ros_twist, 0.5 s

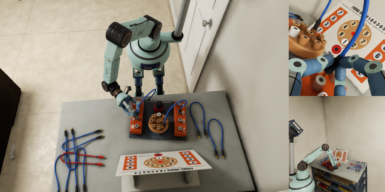R 509 -131 127, 81 59 -2, 59 -80 8, 7, tips 0 -14 145, 8 8 144, -3 8 142. Base. Camera 1010 -122 1213, -49 4 -87, 8 100 0

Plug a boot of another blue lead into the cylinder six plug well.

twist: {linear: {x: 0.007, y: 0.000, z: -0.027}, angular: {x: -0.01, y: 0.01, z: 0.00}}
gripper: {position: 0.020}
thumb: {thumb_x: 0.000, thumb_y: 0.000, thumb_z: 0.000}
index: {index_x: 0.000, index_y: 0.000, index_z: 0.000}
middle: {middle_x: 0.000, middle_y: 0.000, middle_z: 0.000}
cmd_vel: {linear: {x: 0.000, y: 0.000}, angular: {z: 0.000}}
